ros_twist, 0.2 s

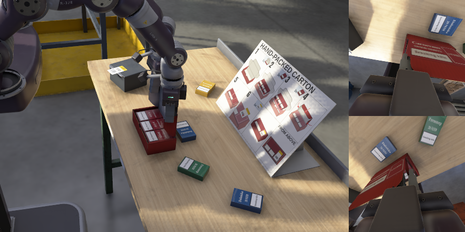R 528 -168 135, 1 0 -100, -27 -96 0, 13. L 511 -4 136, -12 -2 -99, 13 -99 0, 1. Base. Camera 267 -1070 858, 23 76 -61, 97 -24 7

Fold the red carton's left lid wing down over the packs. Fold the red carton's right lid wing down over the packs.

right_twist: {linear: {x: 0.001, y: -0.012, z: 0.035}, angular: {x: 0.00, y: 0.02, z: 0.38}}
right_gripper: {position: 0.013}
left_twist: {linear: {x: 0.000, y: 0.000, z: 0.000}, angular: {x: 0.00, y: 0.00, z: 0.00}}
left_gripper: {position: 0.000}
cmd_vel: {linear: {x: 0.000, y: 0.000}, angular: {z: 0.00}}
